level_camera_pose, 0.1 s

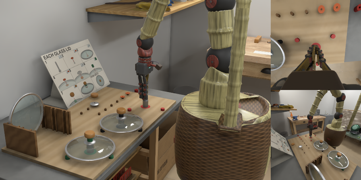R 51 694 1696, 1 100 0, 52 0 86, 4. Base. Camera 772, 0 37 93, 100 -1 0
R513674674501600500552500586004 B500500500

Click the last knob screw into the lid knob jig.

R513673674501600500552500586016
